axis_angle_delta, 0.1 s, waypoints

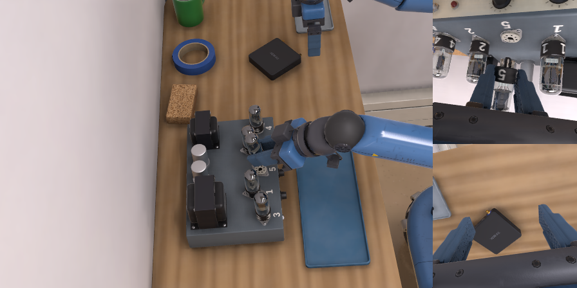R 508 -289 117, 0 0 -100, 0 100 0, 94. L 656 54 123, 74 -31 -60, 39 92 0, 31. Camera 635 886 1217, 8 -62 -78, -99 2 -11

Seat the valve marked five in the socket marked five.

right position: 0.0 0.0 0.0
left position: 0.0 0.0 -0.1; rotation: -0.34 0.92 0.19 0.4; gripper: 0.0
